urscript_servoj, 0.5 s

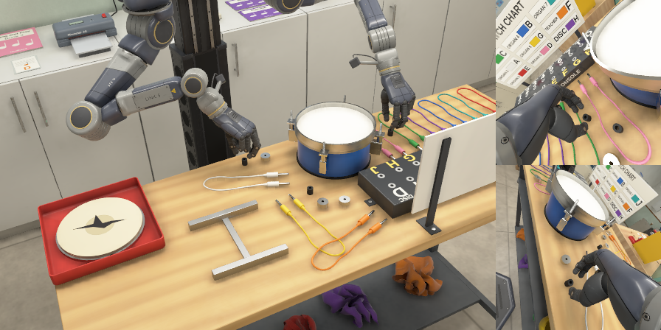R joints 72 51 -111 133 33 -69 24, 331 -90 46, 1 0 -100, 76 65 0, 27, tips 15 26 124, 23 68 125, 6 68 126, -10 40 66, -21 39 60. L joints 86 85 -109 107 66 -39 23, 449 339 47, -1 -1 -100, -99 16 1, 27, tips 15 -26 124, 24 -68 125, 6 -68 125, -10 -40 66, -21 -39 59. Torso joints 595. Base. Camera 1361 -613 866, -71 37 -60, 50 86 -6
servoj([1.2545, 0.8883, -1.9404, 2.3210, 0.5717, -1.2016, 0.4243]) # right
rq_move(183) # right
set_thumb([0.015, 0.026, 0.124]) # right
set_index([0.023, 0.068, 0.125]) # right
set_middle([0.006, 0.068, 0.126]) # right
set_ring([-0.010, 0.040, 0.066]) # right
set_little([-0.021, 0.039, 0.060]) # right
servoj([1.4935, 1.4845, -1.9019, 1.8748, 1.1444, -0.6722, 0.3999]) # left
rq_move(183) # left
set_thumb([0.015, -0.026, 0.124]) # left
set_index([0.024, -0.068, 0.125]) # left
set_middle([0.006, -0.068, 0.125]) # left
set_ring([-0.010, -0.040, 0.066]) # left
set_little([-0.021, -0.039, 0.059]) # left
set_torso([0.595])
set_base([0.000, 0.000, 0.0000])

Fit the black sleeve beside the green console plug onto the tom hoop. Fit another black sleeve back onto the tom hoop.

servoj([1.3003, 0.8685, -2.0441, 2.2801, 0.4994, -1.1282, 0.4201]) # right
set_thumb([0.015, 0.025, 0.124]) # right
set_index([0.023, 0.067, 0.125]) # right
set_little([-0.021, 0.039, 0.059]) # right
servoj([1.4861, 1.4233, -1.9410, 1.8398, 1.0751, -0.6486, 0.4064]) # left
rq_move(182) # left
set_thumb([0.015, -0.025, 0.124]) # left
set_middle([0.006, -0.067, 0.125]) # left
set_little([-0.021, -0.039, 0.060]) # left
set_base([0.000, 0.000, 0.0001])
